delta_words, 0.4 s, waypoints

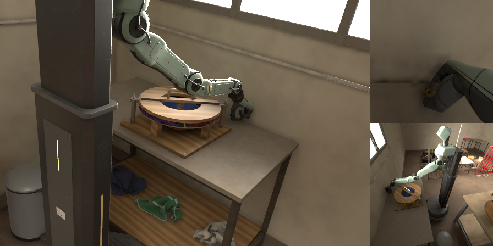R 389 757 1653, -10 97 22, 92 0 40, 20, tips 19 29 148, 20 84 150, 8 52 89, -14 48 80. Base. Camera 777, 6 45 89, 99 -13 0

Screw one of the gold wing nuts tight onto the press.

R down 3 tipaway 0 close 8t500506500i500494500m500500500r500500500 B500500500
